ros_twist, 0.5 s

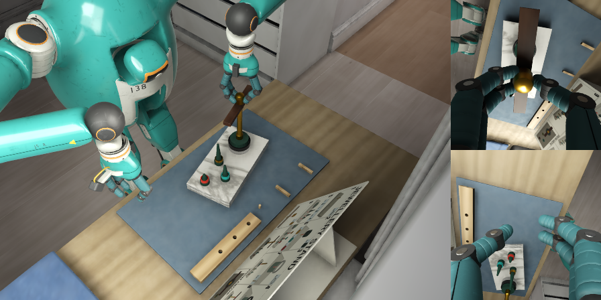R 403 -273 223, 0 0 -100, -96 -28 0, 32, tips 0 -25 145, 12 24 147, -12 24 146. L 394 111 245, 1 -1 -100, 94 35 0, 14, tips 0 16 144, 12 -16 146, -12 -15 146. Base. Camera 915 -479 980, -45 45 -77, 73 69 -2

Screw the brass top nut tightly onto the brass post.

right_twist: {linear: {x: 0.000, y: 0.000, z: 0.000}, angular: {x: 0.00, y: 0.00, z: 0.00}}
right_gripper: {position: 0.033}
right_thumb: {thumb_x: 0.000, thumb_y: 0.000, thumb_z: 0.000}
right_index: {index_x: 0.000, index_y: 0.000, index_z: 0.000}
right_middle: {middle_x: 0.000, middle_y: 0.000, middle_z: 0.000}
left_twist: {linear: {x: -0.001, y: -0.006, z: 0.000}, angular: {x: 0.02, y: -0.02, z: -2.10}}
left_gripper: {position: 0.001}
left_thumb: {thumb_x: 0.000, thumb_y: 0.000, thumb_z: 0.000}
left_index: {index_x: 0.000, index_y: 0.000, index_z: 0.000}
left_middle: {middle_x: 0.000, middle_y: 0.000, middle_z: 0.000}
cmd_vel: {linear: {x: 0.000, y: 0.000}, angular: {z: 0.000}}
